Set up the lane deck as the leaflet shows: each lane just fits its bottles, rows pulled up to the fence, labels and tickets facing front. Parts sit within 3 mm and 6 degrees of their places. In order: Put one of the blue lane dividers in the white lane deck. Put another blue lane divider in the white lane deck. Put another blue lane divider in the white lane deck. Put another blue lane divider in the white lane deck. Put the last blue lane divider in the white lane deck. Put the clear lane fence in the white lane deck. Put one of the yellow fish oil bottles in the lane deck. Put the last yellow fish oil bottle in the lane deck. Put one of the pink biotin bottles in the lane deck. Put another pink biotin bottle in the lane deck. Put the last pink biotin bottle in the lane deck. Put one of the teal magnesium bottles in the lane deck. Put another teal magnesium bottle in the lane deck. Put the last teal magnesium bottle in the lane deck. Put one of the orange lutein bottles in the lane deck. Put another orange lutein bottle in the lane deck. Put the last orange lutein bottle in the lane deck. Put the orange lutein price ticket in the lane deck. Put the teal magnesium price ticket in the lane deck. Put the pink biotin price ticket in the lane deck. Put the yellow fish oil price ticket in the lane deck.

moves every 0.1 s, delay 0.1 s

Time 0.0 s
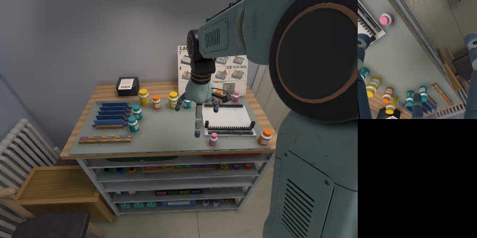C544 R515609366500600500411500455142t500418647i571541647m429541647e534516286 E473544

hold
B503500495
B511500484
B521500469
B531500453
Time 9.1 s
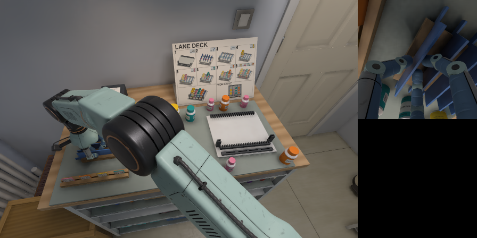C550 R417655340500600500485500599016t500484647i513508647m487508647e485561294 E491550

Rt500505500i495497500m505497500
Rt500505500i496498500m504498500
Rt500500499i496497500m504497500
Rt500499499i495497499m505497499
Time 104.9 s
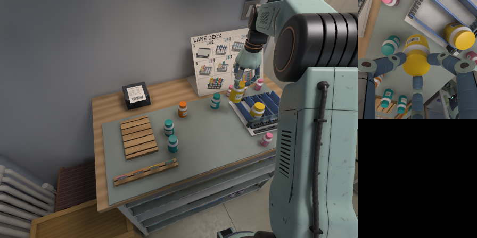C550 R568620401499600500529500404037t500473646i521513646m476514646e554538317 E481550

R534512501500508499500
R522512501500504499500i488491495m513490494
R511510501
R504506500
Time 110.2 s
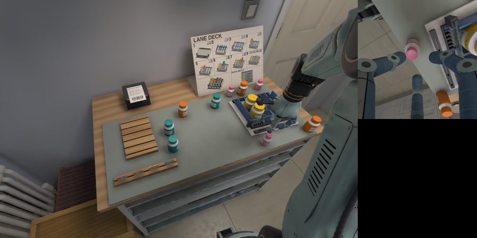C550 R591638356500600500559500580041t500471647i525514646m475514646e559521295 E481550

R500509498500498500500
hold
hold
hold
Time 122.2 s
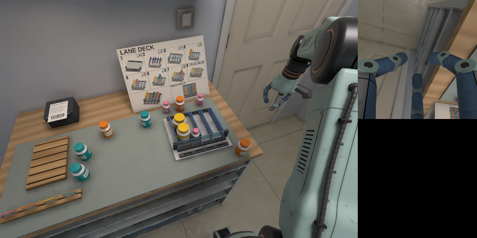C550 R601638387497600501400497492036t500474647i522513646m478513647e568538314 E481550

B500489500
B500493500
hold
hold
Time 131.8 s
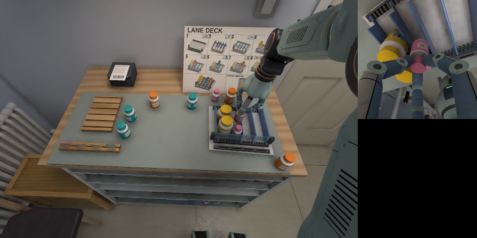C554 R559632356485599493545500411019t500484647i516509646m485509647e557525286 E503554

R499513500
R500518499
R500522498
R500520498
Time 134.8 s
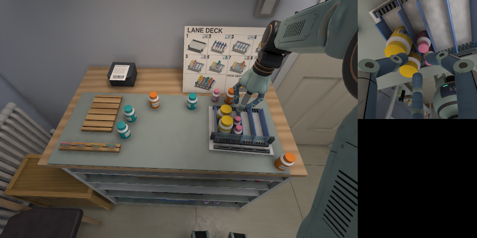C554 R557626358487599491553500416036t500474647i522513646m478513647e556525285 E503554

R493500518500467497500
R494500515500465497500
R495500514501464497500
R494501514501464497500
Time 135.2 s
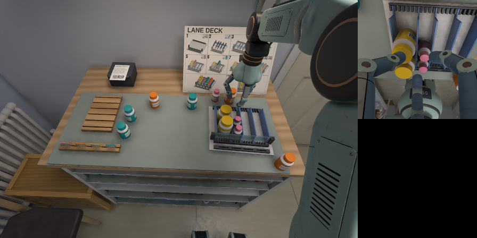C554 R554626365497599487588496452042t500471647i525514646m475514647e554530292 E503554

R494502513502465497500
R495502514502465498500
R495502514502464498500
R495502513503464498500
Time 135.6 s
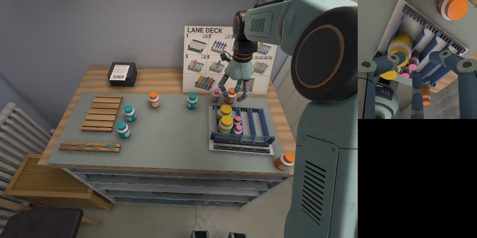C554 R552627372508599490600493504042t500471647i525514646m475514647e550533296 E503554

R494502513504464498500
R494502513504464499500
R495502513503464499500
R496503513503464500500
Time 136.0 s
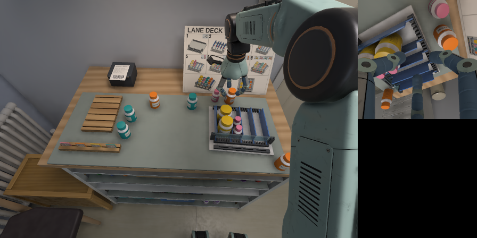C554 R550628378512599501583489555042t500471647i525514646m475514647e548533296 E503554

R496504513504464500500
R496504513504464501500
R495504512503464501500
R496505513503464501500
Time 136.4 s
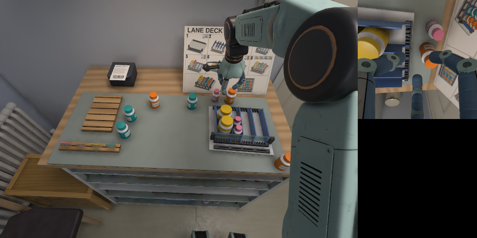C554 R548629384509599512543486589042t500471647i525514646m475514647e548533296 E503554

R496505513503464502500
R496505513503465503500
R496507513503464503500
R497509513502464503500
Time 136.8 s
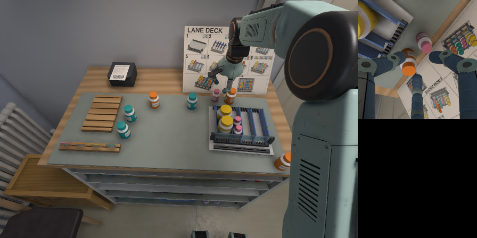C554 R546631389499598517498483598042t500471647i525514646m475514647e549535297 E503554

R497510513502468503500
R496513513501472502500
R496514510501482502500
R498514506501491501500
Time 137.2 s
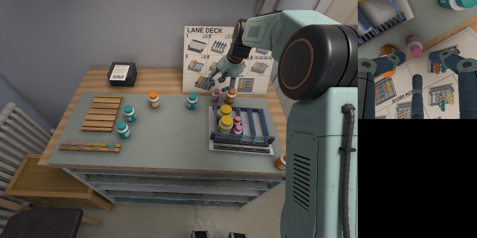C554 R544637395487598516450479584042t500471647i525514646m475514647e552541303 E503554

R500508502500496500500
R500503501
hold
hold
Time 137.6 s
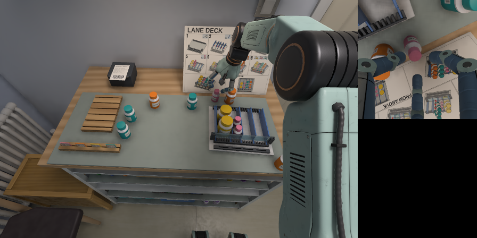C554 R544640396485598515446479581042t500471647i525514646m475514647e552545306 E503554

R499508499
R498515499
R498518500
R500515501
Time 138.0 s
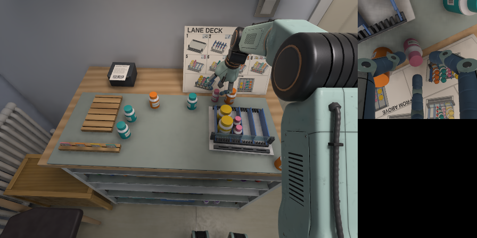C554 R543644396485598515446479582042t500471647i525514646m475514647e552546307 E503554

R500509500
hold
hold
Rt500506500i496498500m505497500
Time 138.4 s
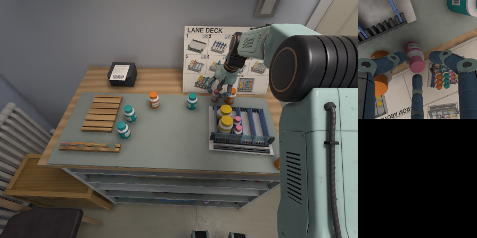C554 R543647396485598515446479582042t500471647i525514646m475514647e552547308 E503554

hold
Rt500506500i496498500m505497500
Rt500506500i496498500m506497500
Rt500506500i496498500m505497500
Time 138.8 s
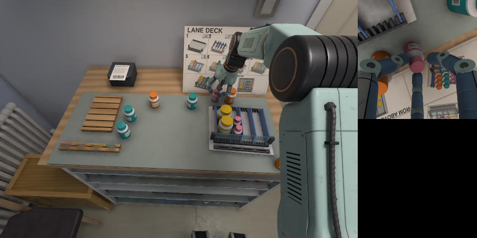C554 R543647396485598515446479582031t500478647i522512646m480511647e552547308 E503554

Rt500506499i496498500m505497499
Rt500506499i496498500m506497499
Rt500503500i496498500m505497499
Rt500502499i496498498m504497498
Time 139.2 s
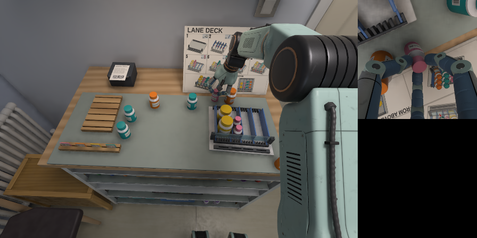C554 R543647396485598515446479582021t500483647i518511647m485509647e552547308 E503554

Rt500507497i491494495m509494495
Rt500511494i486492492m515491491
Rt500512494i486492492m515492491
Ri486493493
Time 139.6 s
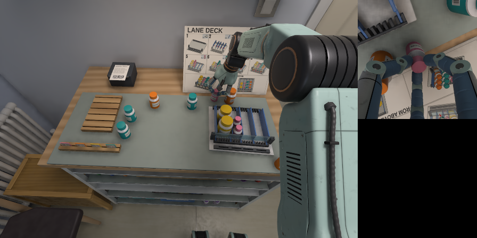C554 R543647396485598515446479582019t500484646i517509646m486508646e552547308 E503554

hold
hold
R500491500
R501481498500498500500
R505470492500492500500
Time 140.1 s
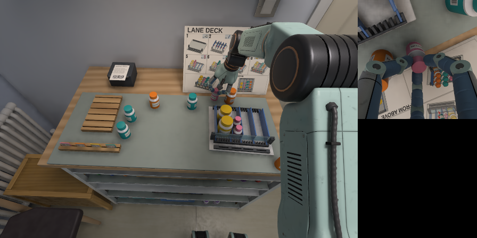C554 R543646396485598515446479582018t500484646i517509646m486508646e552547307 E503554

R509464485500485500500
R515464474499478499500
R520469465498473498500
R523477458499472498500
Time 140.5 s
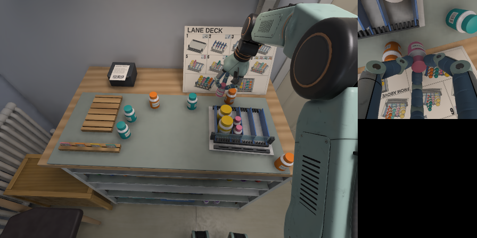C554 R548630387483598511426480565018t500484646i517510646m486508646e554538300 E503554

R525486455499472498500
R523499458499476498500
R519509466499481498500
R511515479499489499500
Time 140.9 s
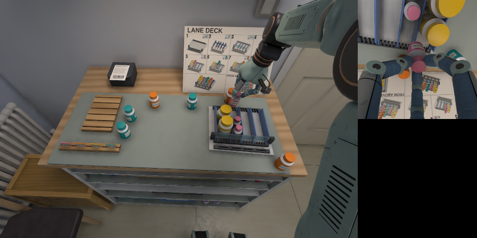C554 R558626369483598504407482533018t500484646i517510646m486507646e557528289 E503554

R505516491
R502510497499499500500i487491493m514493492
hold
hold
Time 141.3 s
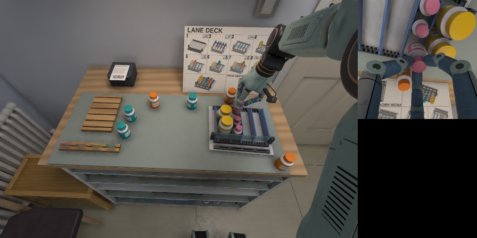C554 R560631365483599502405483526018t500484646i517509646m486507646e558527288 E503554

Rt500507497i491495496m510496496
R500501500499500499500
R498503500498502495500
R497505501497505492500m510495495
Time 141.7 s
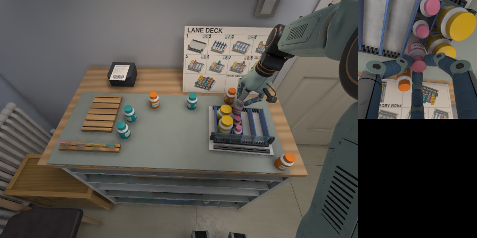C554 R560631365484599501405485527019t500484646i517510646m486508646e558527288 E503554

R498509500498504494500
R499513499
R500518498
R500522498
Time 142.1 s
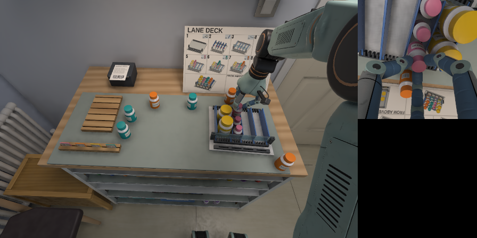C554 R560635365491600499405492531019t500484646i517510646m486508646e557528290 E503554

R500520499
R500514498
R500508496
R500503495
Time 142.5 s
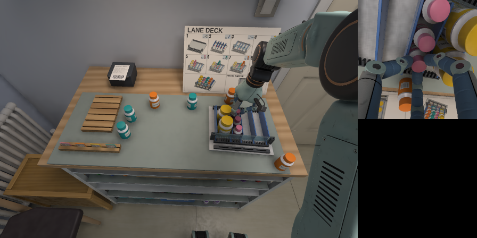C554 R560643363491600499405492531019t500484646i517510646m486508646e557531292 E503554

R499501495
R499500496
R500500498
hold
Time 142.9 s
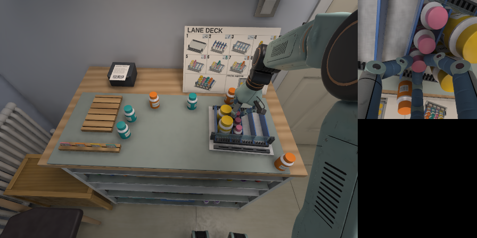C554 R559644362491600499405492531019t500484646i517510646m486508646e557530292 E503554

R500501500
R500502501
hold
Rt500509496i489493495m511495495
Rt500510495i487492494m512494494
Rt500511495i486492493m514493493
Rt500508496i489494495m510495495
Rt500503499i496498499m504498499
Rt500499500i501500500m499501500
Rt500497500i503502500m497502500
Rt500495500i504502500m495503500
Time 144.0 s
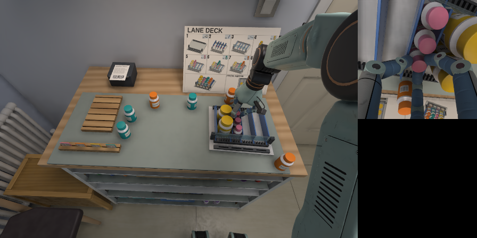C554 R559644362491600499405492531021t500483646i519510646m485509647e557530292 E503554

Rt500491500i506504500m492504500
Rt500493500i504503500m494503500
Rt500496500i500501500
hold
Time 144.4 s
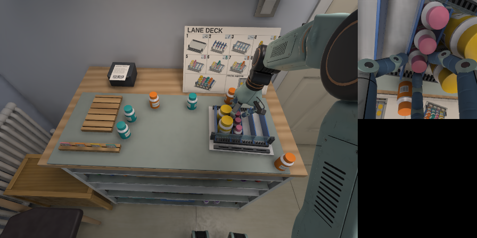C554 R559644362491600499405492531035t500475646i524513646m479512646e557530292 E503554

hold
R500493500
R500484500
R500473500
R499467499
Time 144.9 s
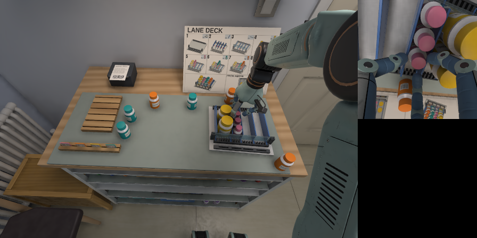C554 R559641362491600499405492531035t500475646i522513646m478513646e557529290 E503554

R495466499
R488470500t500493500i506503500m494503500
R474478502t500492500i507504500m493504500
R462486502499501499500t500493500
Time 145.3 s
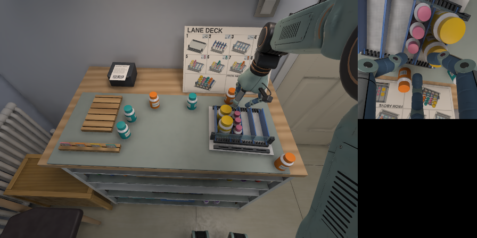C554 R557627362491600500405492531037t500473646i523513646m477513646e555524285 E503554

R453491502500503499500
R448494502500504499500
R448497502500504499500
R446499503500504499500
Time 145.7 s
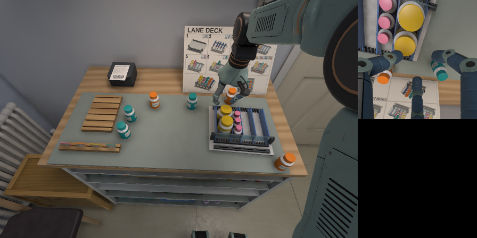C554 R538622363493600500406494535051t500467646i529517646m471516646e548523284 E503554

R446500503500505499500
R446501503500505500500
R447502502500504500500
R447502502500504499500
